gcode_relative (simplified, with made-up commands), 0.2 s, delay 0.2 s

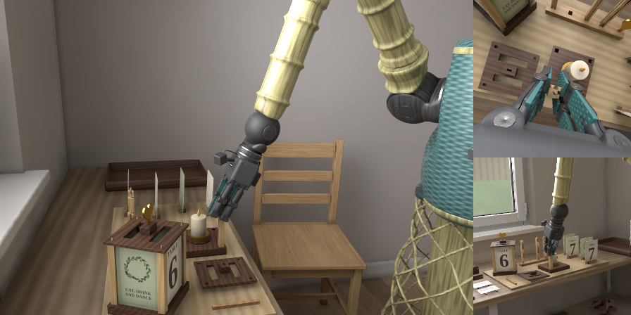R 646 -465 881, 36 -25 -90, -56 -83 0, 13. Base. Camera 1324 176 1275, -73 -63 -26, -66 75 3

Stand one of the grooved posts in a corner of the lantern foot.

G91 G1 X0.1 Y0.8 Z-0.7 A0.0 B0.0 C0.0 S28.4
